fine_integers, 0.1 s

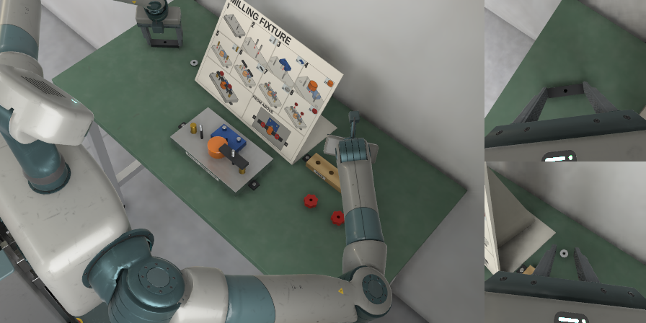R 787 -81 896, 53 40 -75, 60 -80 0, 45. L 625 585 866, 18 21 -96, 76 -65 0, 90. Camera 3 -549 2124, 35 41 -84, 78 -63 2
78674,-8116,89581,-26030,-8706,-9918,4504,62484,58486,86637,-27288,-12496,-3842,8962

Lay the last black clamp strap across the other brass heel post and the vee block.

78662,-8130,89596,-26010,-8692,-9926,4504,62495,58450,87075,-27294,-12496,-3828,7954
